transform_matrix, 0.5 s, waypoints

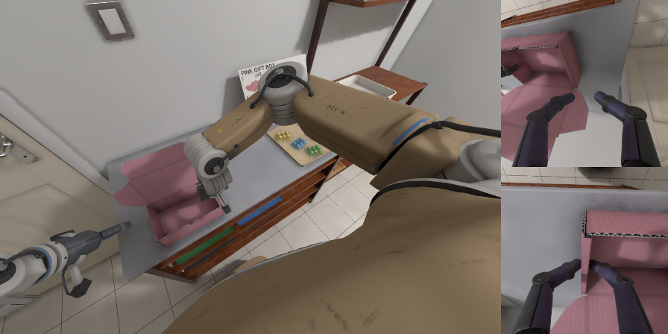R 408 -83 56, 38 0 -93, -1 100 0, 6, tips 0 -11 146, 0 11 146. L 388 189 147, 50 -28 -82, 14 96 -24, 30, tips 0 23 146, 0 -23 147. Base. Head -32 52. Camera 83 -38 599, 53 -33 -79, -52 -85 0
right matrix: -0.927 -0.009 0.376 0.408 -0.008 1.000 0.004 -0.083 -0.376 0.000 -0.927 0.056; gripper: 0.006; thumb: 0.000 -0.011 0.146; index: 0.000 0.011 0.146
left matrix: -0.855 0.136 0.500 0.388 -0.009 0.961 -0.278 0.189 -0.518 -0.242 -0.820 0.147; gripper: 0.030; thumb: 0.000 0.023 0.146; index: 0.000 -0.023 0.147
base: 0.000 0.000 0.000
head: -0.551 0.901

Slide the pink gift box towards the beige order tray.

right matrix: -0.926 -0.044 0.374 0.417 -0.041 0.999 0.016 -0.116 -0.375 -0.001 -0.927 0.056; gripper: 0.000; thumb: 0.000 0.005 0.138; index: 0.000 -0.011 0.135
left matrix: -0.855 0.136 0.500 0.388 -0.009 0.961 -0.277 0.190 -0.518 -0.242 -0.821 0.147
head: -0.550 0.901
